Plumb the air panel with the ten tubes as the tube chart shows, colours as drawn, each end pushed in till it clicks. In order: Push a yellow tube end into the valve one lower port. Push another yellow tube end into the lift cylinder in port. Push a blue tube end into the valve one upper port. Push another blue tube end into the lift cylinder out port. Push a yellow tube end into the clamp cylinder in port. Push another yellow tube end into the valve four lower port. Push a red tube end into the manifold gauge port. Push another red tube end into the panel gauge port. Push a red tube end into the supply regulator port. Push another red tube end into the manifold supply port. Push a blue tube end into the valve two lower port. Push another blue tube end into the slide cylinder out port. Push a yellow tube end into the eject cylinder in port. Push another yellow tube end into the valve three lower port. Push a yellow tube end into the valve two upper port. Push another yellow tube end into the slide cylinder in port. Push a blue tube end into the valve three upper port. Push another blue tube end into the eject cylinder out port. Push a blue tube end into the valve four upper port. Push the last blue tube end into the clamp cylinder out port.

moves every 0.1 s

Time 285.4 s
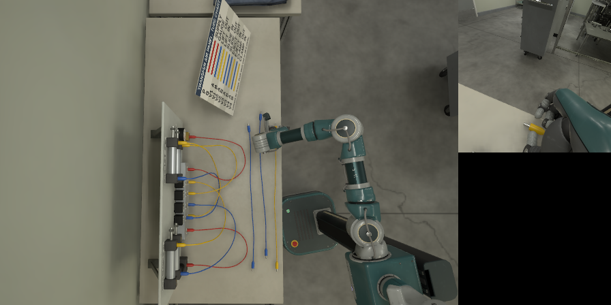C587 R549825298490591540599510500012t517528606i517566608m506543574r490540566l478539559e597739280

hold
R501500499
hold
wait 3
R501501498
R502503496500501500500
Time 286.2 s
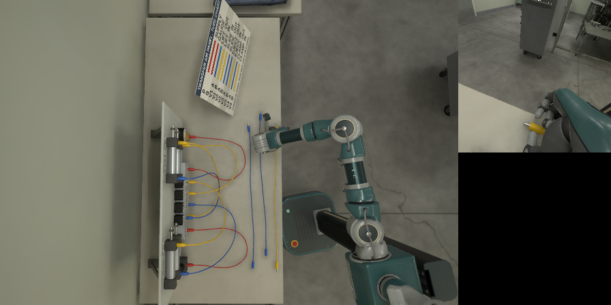C587 R549827297491591540599510500012t517528606i517566608m506543574r490540566l478539559e596739279

R503504495
R503504495
R502504496
R501505497
R501505498500501501500
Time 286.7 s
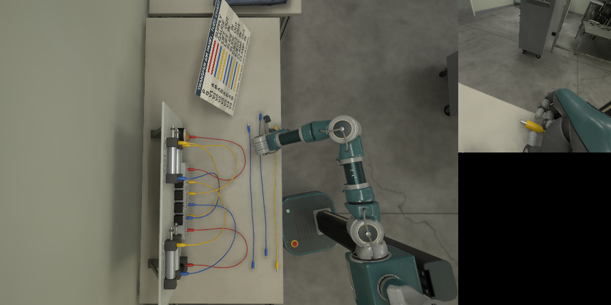C587 R550829296491591540599510499012t517528606i517566608m506543574r490540566l478539559e595740279

R502505499
R502505499
R501505499
R501504499
R501499499
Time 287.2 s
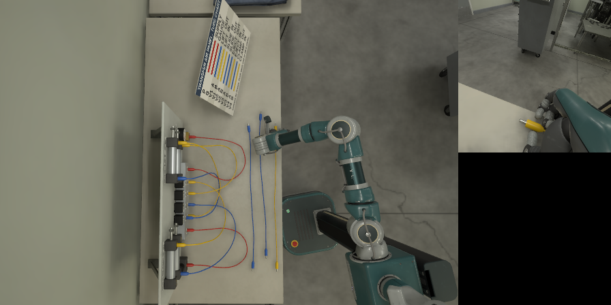C587 R550832296491591541599511498011t517528606i518565607m506543574r490540566l478539559e594740279

R500498499
Ri500501501
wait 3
Rt500503500i500497500
R501500499t500505500i500495500
hold
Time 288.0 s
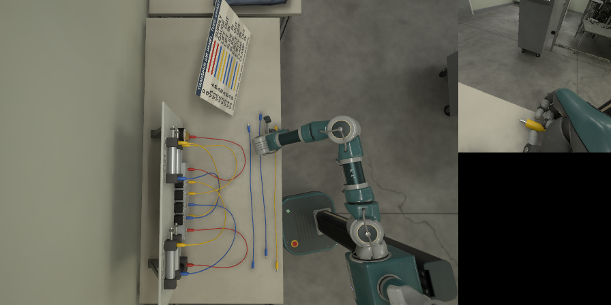C587 R550831296491591540599511498008t517530606i518564608m506543574r490540566l478539559e594740279

Ri500495500
Ri500495500
Rt500501500i500495500
Rt500502500i500495500
Rt500499500i500499500
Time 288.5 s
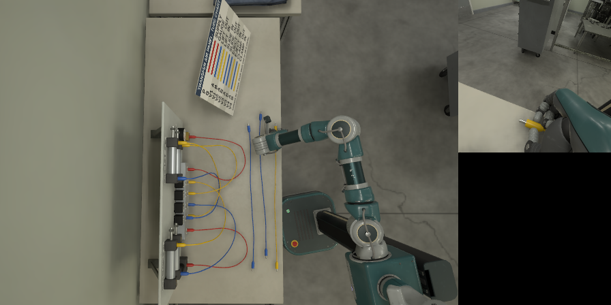C587 R550831295491591540599511498002t517533607i518558608m506543574r490540566l478539559e594740279

Rt502508496i502492495m500500499r500500498l501501499
Rt502516490i503485489m500500497r500500497l501500497
Rt503522487i504481486
R501500499t502520487m500500497r500500497l501500497
Rt502518490i503483489m500500497r500500497
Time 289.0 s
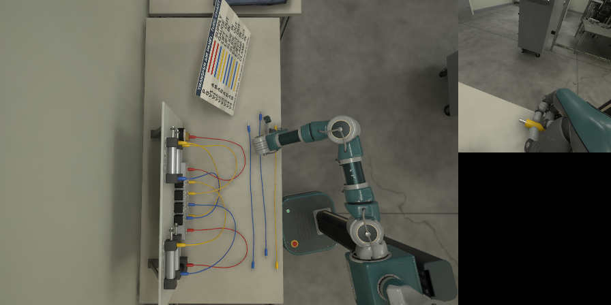C587 R550831295491591540599511498000t518535606i519557608m506543571r490540563l479539556e594740279

R501500499t501513493i502486492m500500497l501501498
Rt501509495i502489494m500500497r500500497l500500498
Rt501512493i503487492m500500497l500500498
Rt501511494i502488493m500500497r500501497l500500498
Rt501512494m500500497r500501497l500501498
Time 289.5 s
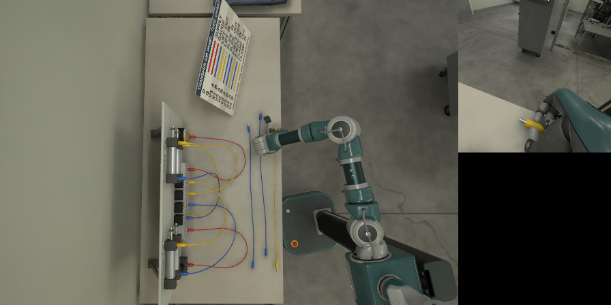C587 R550831295491591540599511498000t518535606i518556608m506543566r490540559l479540553e594740279

Rt501514492i503486491
Rt502517490i504484489m500501498r499501498l500501499
Rt502519489i504482488l500501499
Rt502521487i504481486m500501499r499501499
Rt502522486i505480485m500501499r500502499
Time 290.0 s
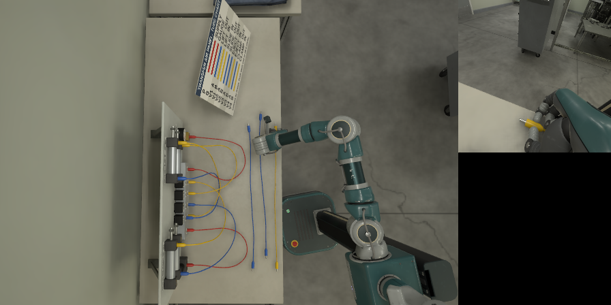C587 R550831295491591540599511498001t518535606i519556608m506544563r490542556l478541551e594740279

Rl502497503
hold
hold
hold
hold
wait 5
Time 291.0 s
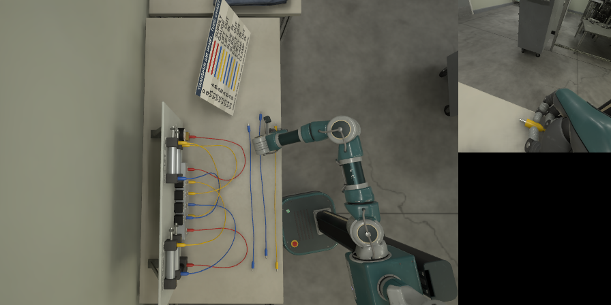C587 R550831295491591540599511498001t518535606i518557608m506545562r490543556l480538554e594740279

R501494499
R500488498
R496482494500497500500
R491480487500494501500
R484484478499489503500
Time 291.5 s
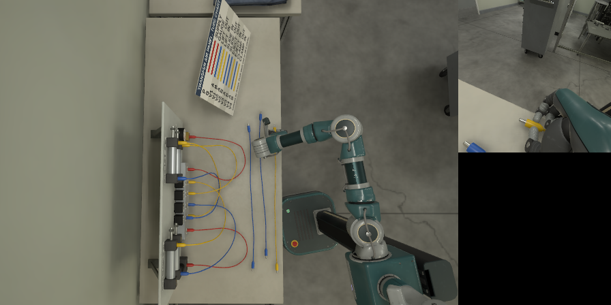C587 R547824292487591539599512505001t518535606i518557608m506545562r490543556l480538554e596739279

R478490470498484503500
R475494466497482503500
R473494465497482504500
R473494466498482504500
R473494465498481504500
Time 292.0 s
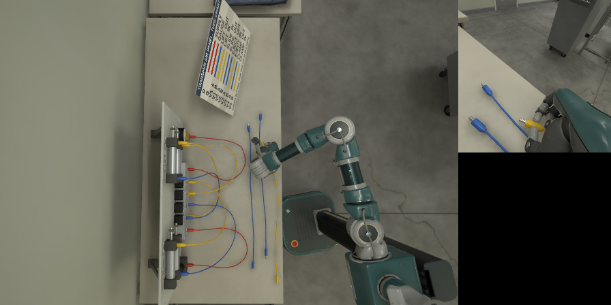C587 R532821274470591528591519536001t518535606i518557608m506545562r490543556l480538554e591740279

R474494465497481504500
R474494466497482504500
R473493467497482505500
R472493467497482505500
R472493467497482504500
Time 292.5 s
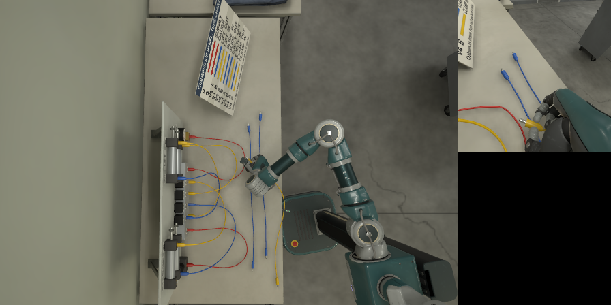C587 R516817255456589510572528563001t518535606i518557608m506545562r490543556l480538554e582742276

R472493467497482503500
R470493466497483502500e477500492
R468492465498484502500
R467491465498484501500
R467491465497483501500
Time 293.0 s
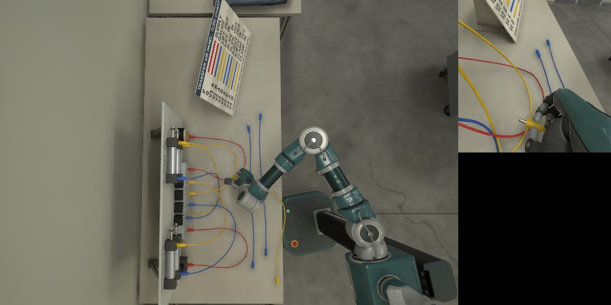C587 R499814236454588491548534581001t518535606i518557608m506545562r490543556l480538554e569743271

R466490466497483501500
R466490466497484501500
R466491466497484502500
R466491466497484502500e476496483
R467491469498484501500e478497483
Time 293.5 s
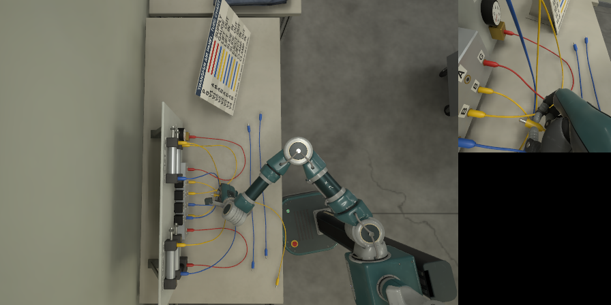C587 R480809217458586472521539590001t518535606i518557608m506545562r490543556l480538554e555743262

R468491473498485501500e481500484
R472493478498487501500e482499484
R475493483499490501500
R481494488500493501500
R488497493500496500500
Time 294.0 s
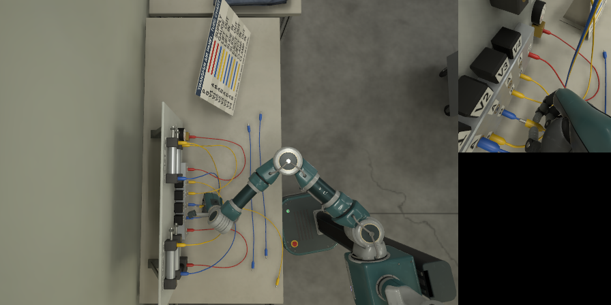C587 R466806207464586463503541591001t518535606i518557608m506545562r490543556l480538554e546742253

R495498496500498500500
hold
R501499500500500501500
hold
hold
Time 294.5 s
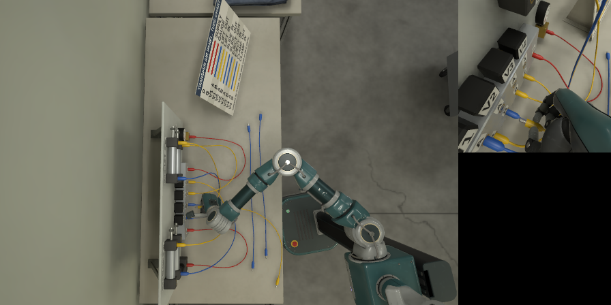C587 R465806207464585463502541591001t518535606i518557608m506545562r490543556l480538554e545742253

R498499500
R494499500500501500500
R490498501
R487498502501501500500
R488498502501501501500
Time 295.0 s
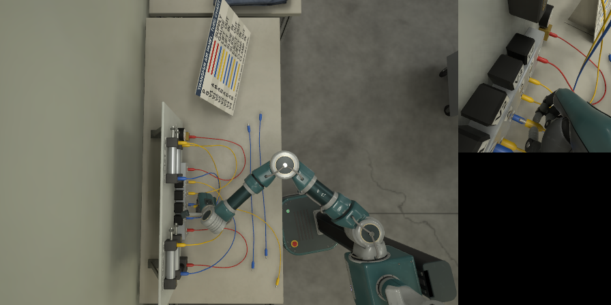C587 R460805208463586464504540591001t518535606i518557608m506545562r490543556l480538554e543742250

R492498501500501501500
R495498500
R497499499
R497499499
R498499499
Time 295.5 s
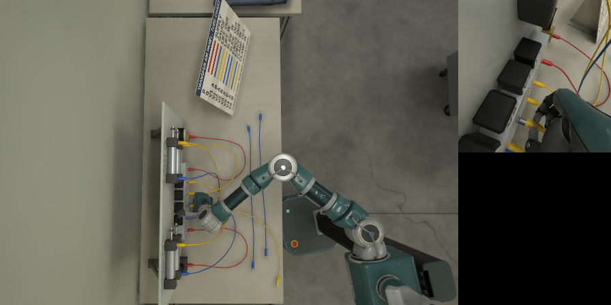C587 R457805208463585464504541591001t518535606i518557608m506545562r490543556l480538554e541742248

R498499499
R498499499
R497499499
R495499499
hold
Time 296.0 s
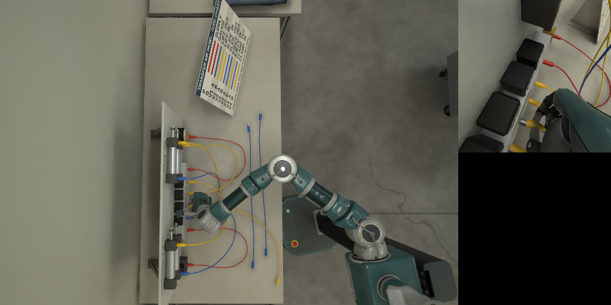C587 R456805208463585464504541591000t516536606i518557608m506545562r490543556l480538554e541743247

hold
hold
R504499499
R511499499
R516499499
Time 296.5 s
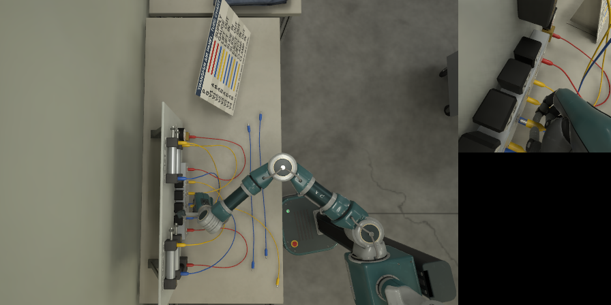C587 R458805208462585464504541591000t516536606i518557608m506545562r490543556l480538554e541743248

R516498500
R511498500
hold
R499500499
R497500499
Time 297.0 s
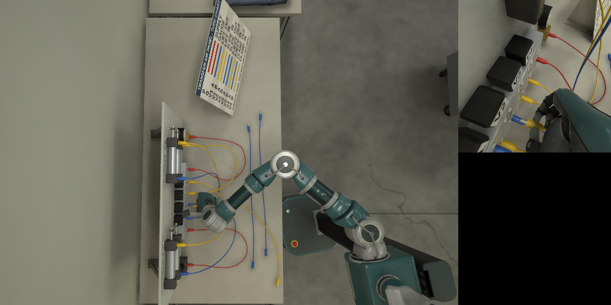C587 R460805208462585464504541591000t516536606i518557608m506545562r490543556l480538554e543742251

R498499499
R499499499
hold
hold
hold
R500499499500502498500
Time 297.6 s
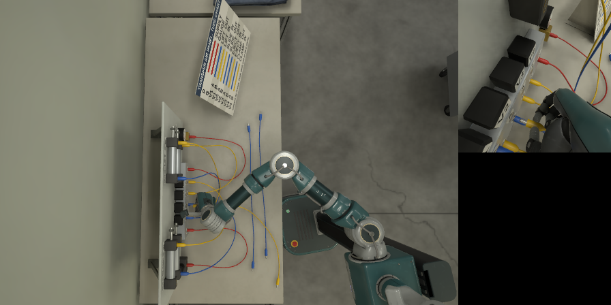C587 R460805208462585464504541591000t516536606i518557608m506545562r490543556l480538554e543742250

R498499498500503497500
R497499498500502496500
R497499499500502497500
R497499499500501498500
R497499499
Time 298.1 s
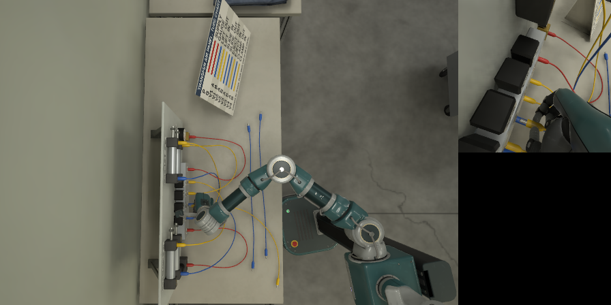C587 R458805208466587465510541591000t516536606i518557608m506545562r490543556l480538554e540742246

R497499499
R498499499
R498499499
R497499500
R497499499
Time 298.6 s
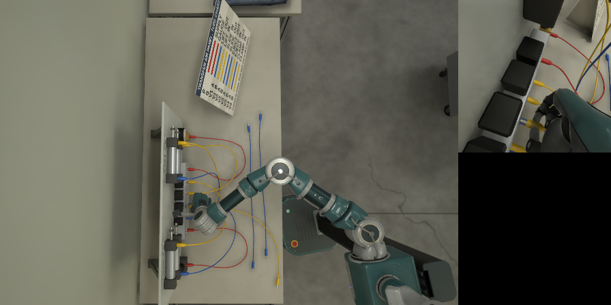C587 R456805208467587465510541591000t516536606i518557608m506545562r490543556l480538554e539743245

R496499499
hold
hold
hold
R504499500
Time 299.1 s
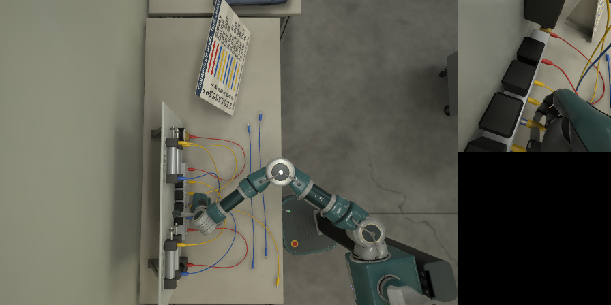C587 R456805208466587465510540591000t515536606i518557608m506545562r490543556l480538554e539743244

R511499500
R515499499
R516498499
R511498499
hold
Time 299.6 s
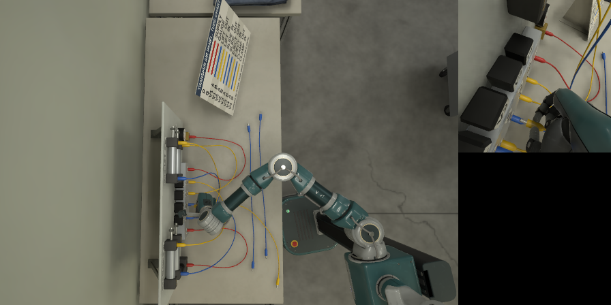C587 R461805208466587465509540591000t516536606i518557608m506545562r490543556l480538554e542742248

R500500499
R498500499
R498499499
R498499499
hold
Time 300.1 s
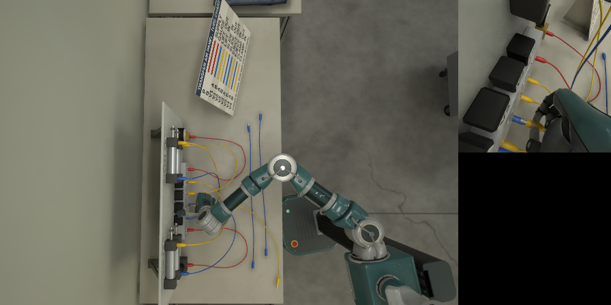C587 R460805208466587465510540591000t516536606i518557608m506545562r490543556l480538554e541742248

hold
hold
R501499500500500501500
R500498500500500503500
R500498499500500505500
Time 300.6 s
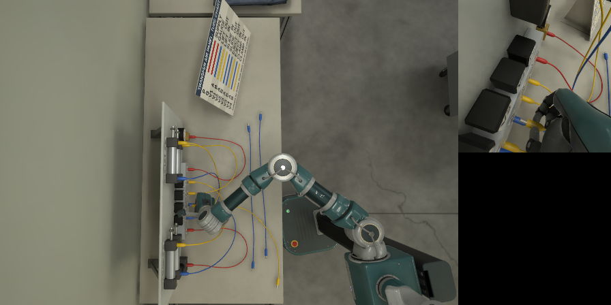C587 R459805208464586465508541591000t516536606i518557608m506545562r490543556l480538554e541743248

R499498498500500506500
R499499499501500505500
R499499500501500503500
R498499500
R497499500
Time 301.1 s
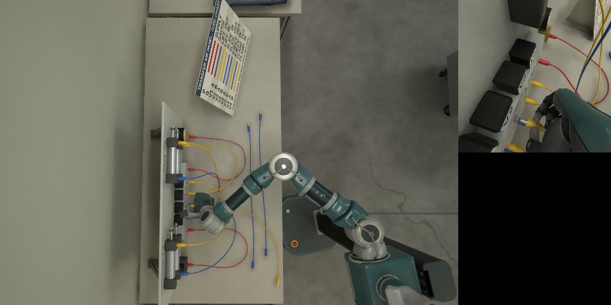C587 R457805208459584465506541591000t516536606i518557608m506545562r490543556l480538554e542743249

R497499499
R498499499
R498499499
R497499499
R497499499
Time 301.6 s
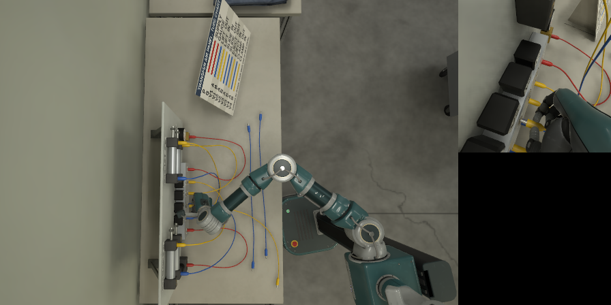C587 R455805208459584465506541591000t516536606i518557608m506545562r490543556l480538554e541743248

R497499499
R498499499500500501500
hold
hold
R497498499
